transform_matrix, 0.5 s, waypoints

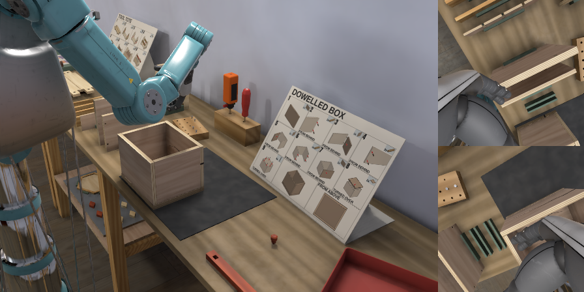R 453 -128 275, 0 92 -38, 0 -38 -92, 96, tips 15 -12 123, 21 106 124, 4 106 125. L 452 137 274, -1 -93 -37, 0 -37 93, 96, tips 15 12 123, 21 -106 124, 4 -106 125. Base. Camera -439 -970 739, 71 51 -48, 59 -81 1
right matrix: 1.000 -0.004 0.002 0.453 -0.003 -0.382 0.924 -0.128 -0.003 -0.924 -0.382 0.275; gripper: 0.096; thumb: 0.015 -0.012 0.123; index: 0.021 0.106 0.124; middle: 0.004 0.106 0.125
left matrix: 1.000 0.000 -0.006 0.452 -0.005 -0.374 -0.927 0.137 -0.002 0.927 -0.374 0.274; gripper: 0.096; thumb: 0.015 0.012 0.123; index: 0.021 -0.106 0.124; middle: 0.004 -0.106 0.125
base: 0.000 0.000 0.000

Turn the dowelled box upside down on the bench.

right matrix: 1.000 -0.002 0.003 0.450 -0.003 -0.379 0.925 -0.131 0.000 -0.925 -0.379 0.275
left matrix: 1.000 -0.002 -0.005 0.450 -0.006 -0.377 -0.926 0.134 0.000 0.926 -0.377 0.275
base: -0.055 -0.038 -0.228
